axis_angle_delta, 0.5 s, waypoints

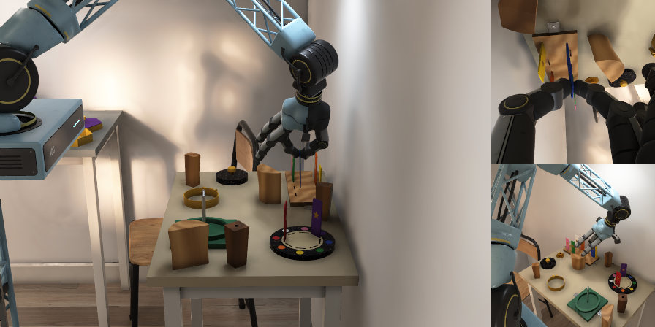R 710 207 956, -4 46 -88, -99 11 10, 0, tips 0 -13 175, 30 98 175, 0 8 178, -30 103 173. Camera 561 -1280 1462, 1 94 -34, 100 -1 -1

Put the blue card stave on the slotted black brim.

position: -0.9 -12.3 4.4; rotation: -0.11 -0.99 -0.13 8.4; thumb: 0.0 1.0 -0.4; index: 0.0 -0.4 0.1; middle: 0.0 -1.5 -0.7; ring: 0.0 -0.8 0.4
